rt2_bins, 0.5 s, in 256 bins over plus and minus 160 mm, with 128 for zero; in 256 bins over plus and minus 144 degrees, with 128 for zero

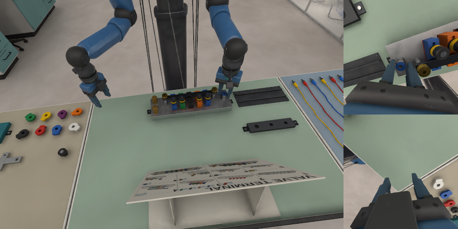R 337 -328 87, 0 0 -100, 92 -40 0, 60. L 323 227 65, 0 0 -100, -41 -91 0, 31. Base. Camera 870 23 659, -60 -5 -80, 1 100 -7

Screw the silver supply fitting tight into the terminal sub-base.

0 128 128 128 128 128 128 92 128 128 128 128 128 139 221 128 128 128
